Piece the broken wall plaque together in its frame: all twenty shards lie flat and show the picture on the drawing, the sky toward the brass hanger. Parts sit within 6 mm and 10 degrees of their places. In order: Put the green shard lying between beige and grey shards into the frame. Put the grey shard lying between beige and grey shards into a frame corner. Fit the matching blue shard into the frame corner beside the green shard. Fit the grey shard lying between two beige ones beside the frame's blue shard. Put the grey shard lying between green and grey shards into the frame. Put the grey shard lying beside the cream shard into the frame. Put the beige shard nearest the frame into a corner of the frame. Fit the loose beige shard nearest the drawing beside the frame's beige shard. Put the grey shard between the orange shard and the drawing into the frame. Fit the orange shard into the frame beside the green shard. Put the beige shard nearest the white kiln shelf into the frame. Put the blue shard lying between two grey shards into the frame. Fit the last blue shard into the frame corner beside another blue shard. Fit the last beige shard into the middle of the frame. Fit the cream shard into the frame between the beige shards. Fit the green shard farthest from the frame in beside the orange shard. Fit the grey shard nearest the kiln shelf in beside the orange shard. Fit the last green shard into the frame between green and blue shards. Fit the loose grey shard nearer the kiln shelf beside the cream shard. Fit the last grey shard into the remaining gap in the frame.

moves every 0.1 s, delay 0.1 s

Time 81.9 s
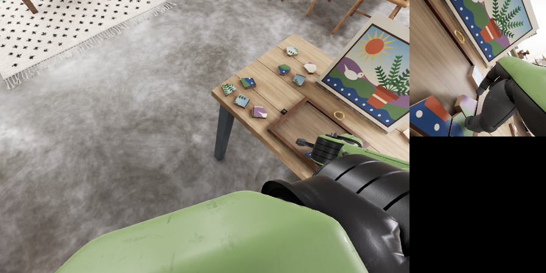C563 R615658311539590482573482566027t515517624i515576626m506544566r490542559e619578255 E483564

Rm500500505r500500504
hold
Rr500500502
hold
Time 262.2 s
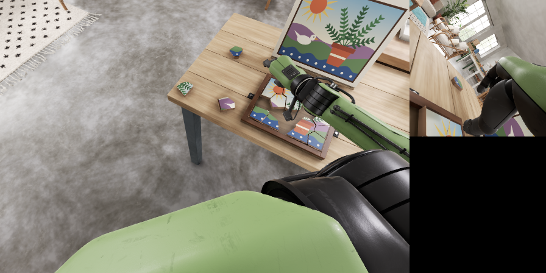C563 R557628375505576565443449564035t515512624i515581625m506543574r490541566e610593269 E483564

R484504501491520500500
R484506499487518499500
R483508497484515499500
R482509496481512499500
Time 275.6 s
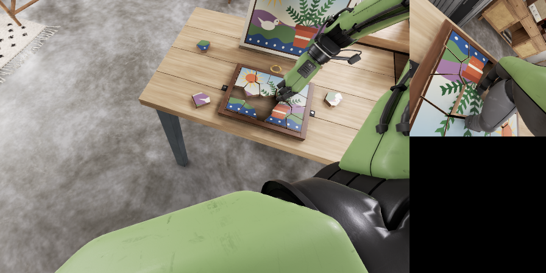C563 R567633359483595527438511422025t515519624i515573625m506544563r490543556e588527323 E483564

Rt500499500i500501500
Rt500498500i500502500
Rt500498500i500502500
Ri500502500m500500501r500500501
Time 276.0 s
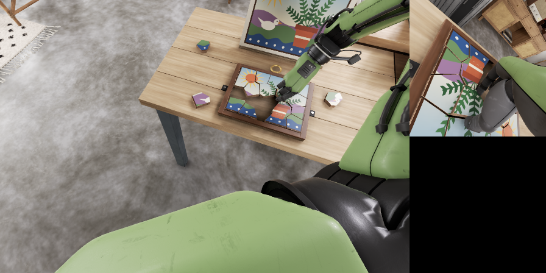C563 R567633359483595527438511422027t515518624i515575626m506544563r490543556e588528323 E483564

Rm500499505r500498505
Rm500498507r500497506
Rm500499507r500498506
Rm500500506r500500505
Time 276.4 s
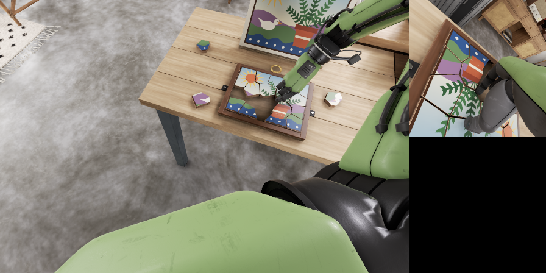C563 R567633359483595527438511422029t515516624i515577626m506543568r490540560e588528323 E483564

R500500500500500500500r500500504
hold
Rr500500502
Rm500500501
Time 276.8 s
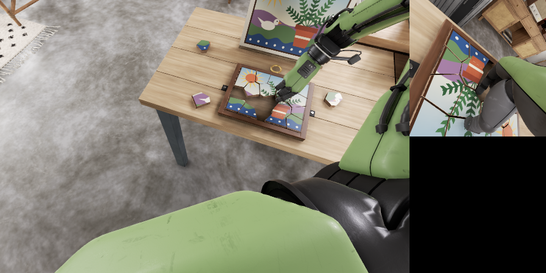C563 R567633359483595527438511422029t515516624i515577626m506543574r490540566e588528323 E483564

hold
R500499500
R503495502500503501500
R507491504500506502500
R514491507502512503500
R520493510503518502500t500496500i500504500
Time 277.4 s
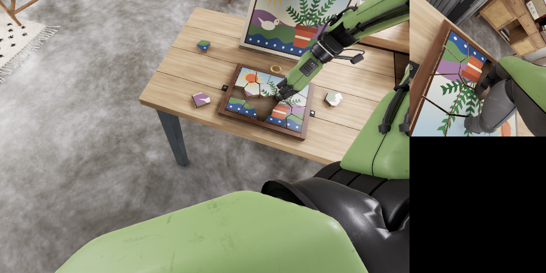C563 R569631360482595528435510425029t515516624i515577626m506543574r490540566e590527321 E483564

R526494513504524503500t500492500i500508500
R530495516505528504500
R533496517506531505500
R534497518506533505500
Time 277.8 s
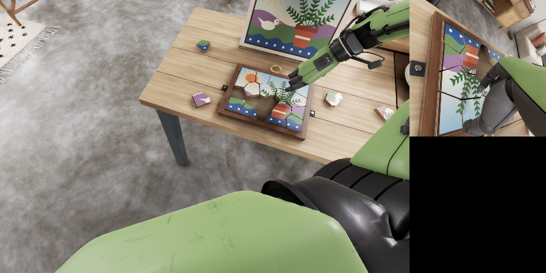C563 R579628365489592537414510450038t515510624i515584626m506543574r490540566e601529312 E483564

R533498518506534506500
R532499517507534507500
R532500517507534508500
R532501517506534508500
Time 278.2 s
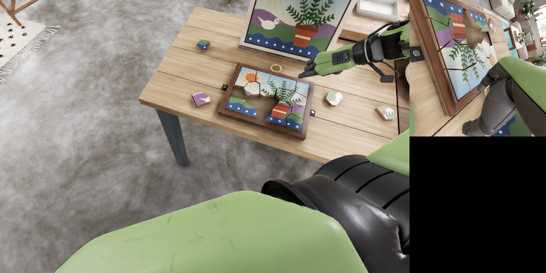C563 R593627373501588547400503497041t515508624i515585626m506543574r490540566e612536299 E483564

R532502517506534509500
R531502517506534509500
R531502516506534510500
R531501515507533511500
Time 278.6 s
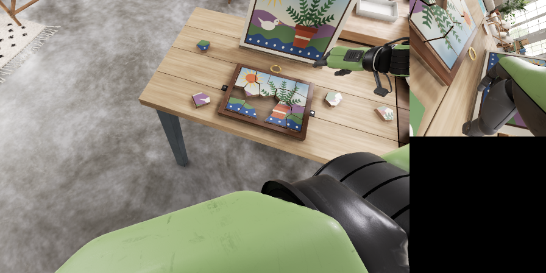C563 R607628380515585550411489545041t515508624i515585626m506543574r490540566e618547288 E483564

R531501514507533511500
R532501513507533511500
R531501511507533511500
R531501509507533512500
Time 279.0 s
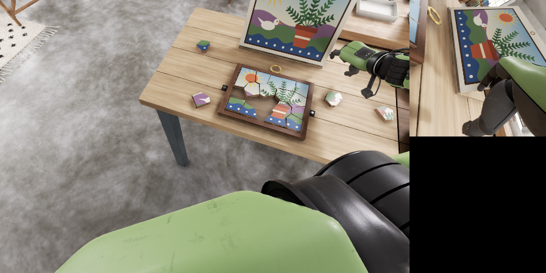C563 R623628386526584548450469581041t515508624i515585626m506543574r490540566e620560280 E483564

R531500507507532512500
R531500505507532512500
R531500503508533512500
R530499500508533512500
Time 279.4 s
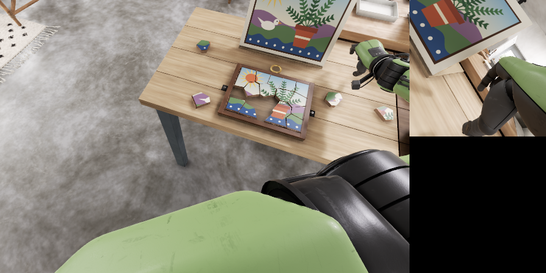C563 R634628388531585543492457590041t515508624i515585626m506543574r490540566e619568279 E483564

R529499498508532512500
R528498496508532512500
R527499493509532512500
R526498491509532511500
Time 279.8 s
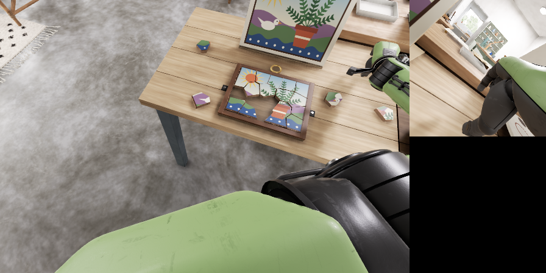C563 R647629387534586538541450577041t515508624i515585626m506543574r490540566e616576280 E483564

R524497488509533511500
R523497486509533511500
R521497483509533510500
R520497481509533510500
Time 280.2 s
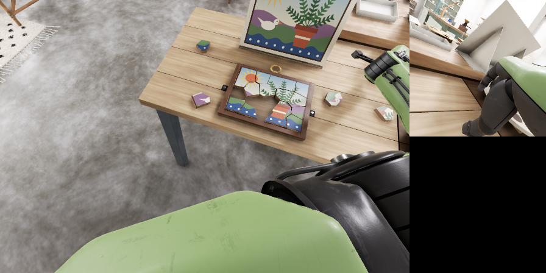C563 R657629382535588532578453541041t515508624i515585626m506543574r490540566e611583284 E483564

R518497479509533509500
R516497477509533509500
R513497476509533508500
R511498475509533508500
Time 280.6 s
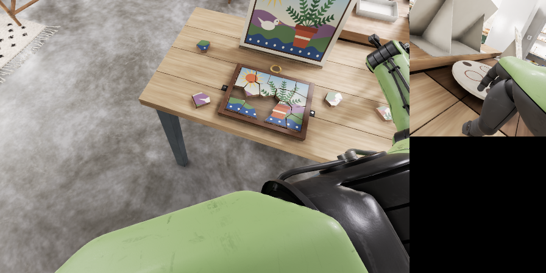C563 R665628373537589526593465488041t515508624i515585626m506543574r490540566e606585292 E483564

R508498474508533508500
R507498472508534507500
R504499471507534507500
R501500471507534507500
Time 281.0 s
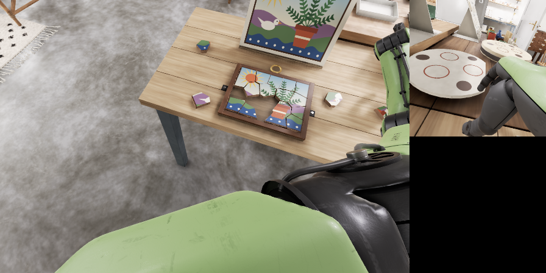C563 R669627363538590521582478447041t515508624i515585626m506543574r490540566e603584297 E483564

R498500471506534506500
R496500470506534506500
R494501470505534506500
R492502471504531505500
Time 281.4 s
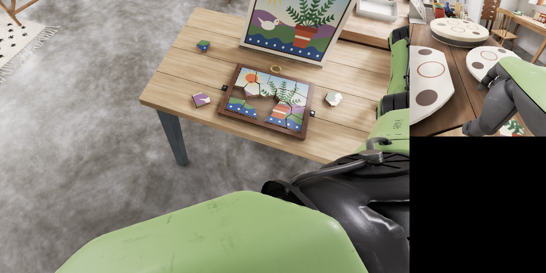C563 R668628351537592511547492412041t515508624i515585626m506543574r490540566e600580305 E483564

R491503476502525504500
R492503481501519504500
R492503484501516503500
R492503486500514502500
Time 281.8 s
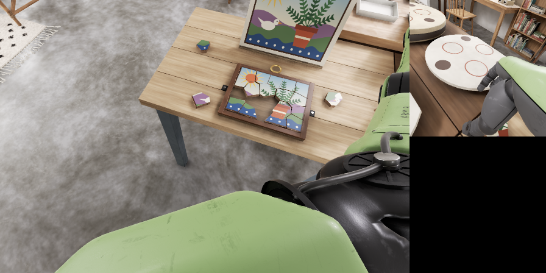C563 R665629341533594502512498401041t515508624i515585626m506543574r490540566e599573310 E483564

R494502491500509502500
R498500496
hold
hold
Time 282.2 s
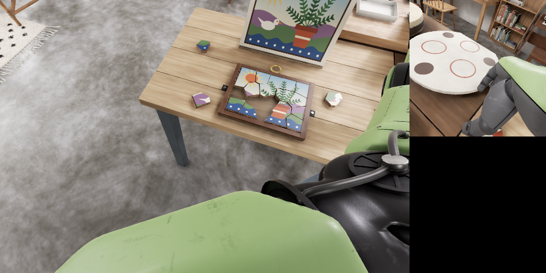C563 R663630337530595498498498400041t515508624i515585626m506543574r490540566e598570312 E483564

B499500501
B491500511
B479499528
R499499500 B467499544
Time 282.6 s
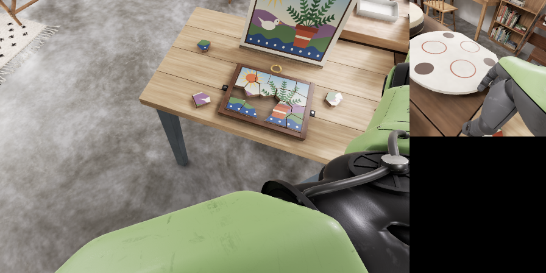C564 R663630336530595498498498400041t515508624i515585626m506543574r490540566e598570311 E483564

B464498547
R499499499 B470499539
B484500521
R501502502
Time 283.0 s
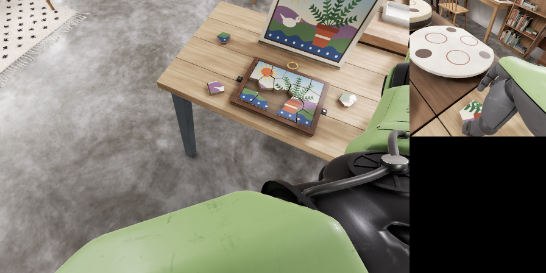C563 R662630337530595498498499400041t515508624i515585626m506543574r490540566e598571313 E483564

R501501501
hold
hold
R499505498
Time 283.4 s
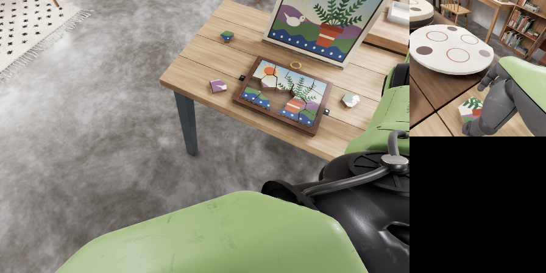C564 R663630336530595498498498400041t515508624i515585626m506543574r490540566e598570312 E483564

R499511498
R499515498500499500500
R499514498500499499500t500505500i500497500
R499511498t500506500i500496500
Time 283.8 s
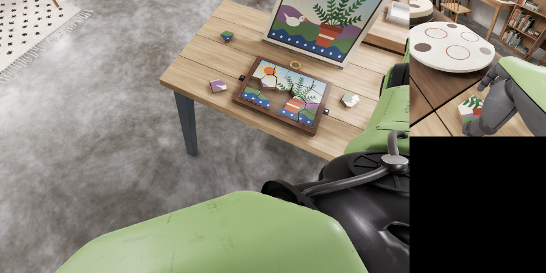C563 R663635336530595498499498400040t515508624i515585626m506543574r490540566e597572312 E483564

R499509499i500496500
R499505501501499500500t500504500i500496500
Rt500498500i500495500
R500500500500500500500i500495500
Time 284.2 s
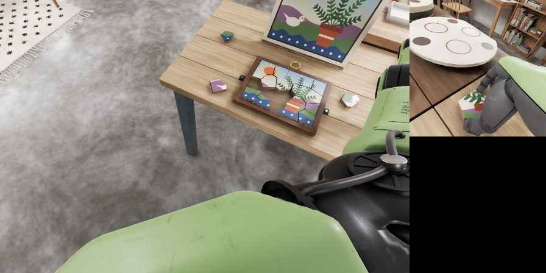C563 R662638336531595499500499400033t515514624i515581626m506543574r490540566e597572313 E483564

Rt500503500i500497500
Rt501509499i501494499m500500498r500500498
Rt501513499i501491499m500500497r500500497
Ri501490498m500500497
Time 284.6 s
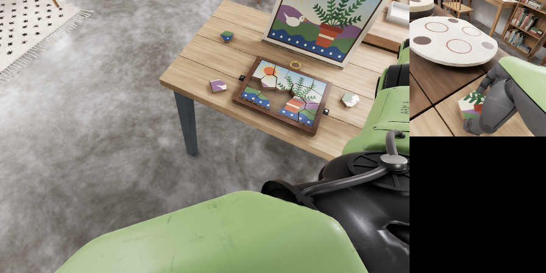C563 R662638336531595499500499400031t515514624i515577626m506543573r490540565e597572313 E483564

Rt500513499i501487498m500500497r500500497
Rm500500497r500500497
Rm500500497
Rm500500497r500500497
hold
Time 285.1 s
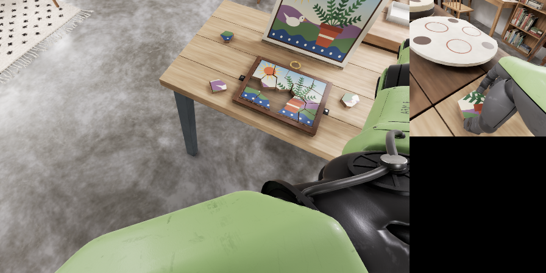C563 R662638336531595499500499400030t515515625i515577625m506543569r490540561e597572313 E483564

Ri501488498m500500497r500501497
hold
Rm500500497r500501498
hold
R499497500
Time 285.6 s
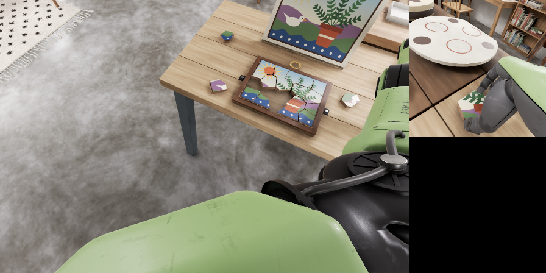C563 R662638336531595499500499400030t515515625i515577625m506543565r490541557e597572313 E483564

R500491500499501500500m500501499r500501499
R499487503498499500500
R498489507497495500500
R494492513496490499500
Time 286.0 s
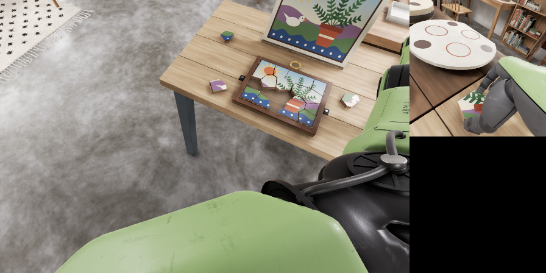C563 R662635336531595498500497400031t515515625i515577625m506544563r490542556e597572312 E483564

R491493518494485497500
R486492523494480496500
R480492526495476496500
R474493527496474497500
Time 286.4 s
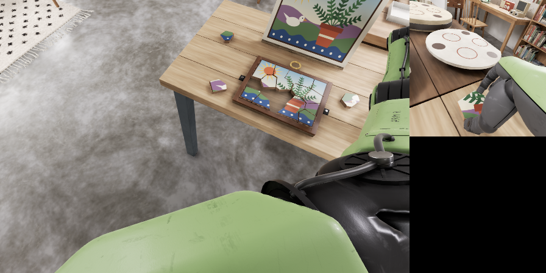C563 R658631345535593498524489404031t515515625i515577625m506544563r490542556e597583306 E483564

R469494525496472497500
R465495524497471496500
R461496521499470497500
R456496518499468497500
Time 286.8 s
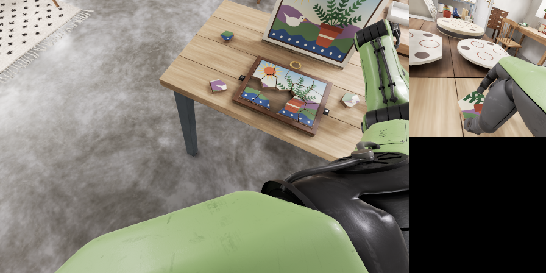C563 R647629354539592507556483419031t515515625i515577625m506544563r490542556e598590299 E483564

R451496515499466498500
R448496511499466498500
R447497507499466499500
R445498502499466499500
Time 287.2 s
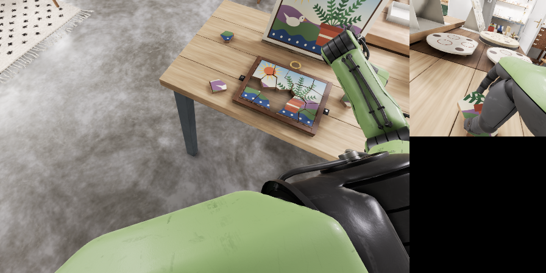C563 R627627360535591523586478453031t515515625i515577625m506544563r490542556e601595288 E483564

R443499497499466500500
R443499492498466500500
R444500488498467500500
R450501486498470501500
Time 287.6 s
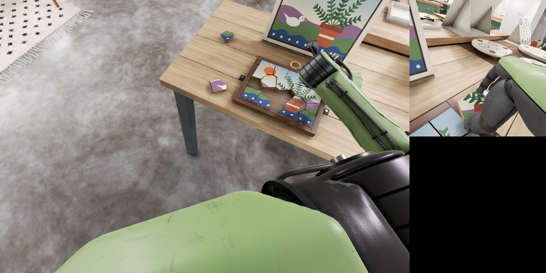C563 R604627359522591535597477500031t515515625i515577625m506544563r490542556e605596278 E483564

R459502486498476501500
R469502488498482501500
R476502491498486501500
R484502494499491501500
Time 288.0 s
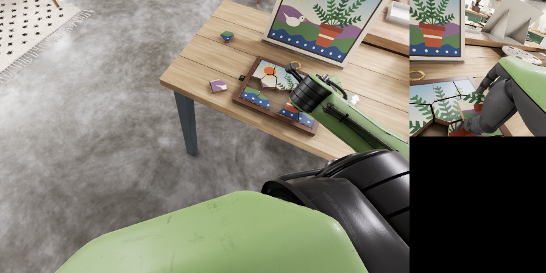C563 R586627353508592538591478535031t515515625i515577625m506544563r490542556e609594270 E483564

hold
R498501500500499500500
hold
R499500500
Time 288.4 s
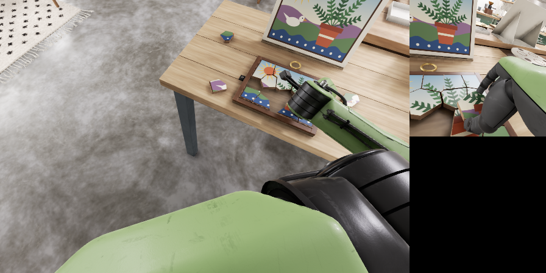C563 R582628351505593537588478543031t515515625i515577625m506544563r490542556e609594269 E483564

B500500505
R500500500500500500500 B500500518
R499500501 B500500533
B500500538
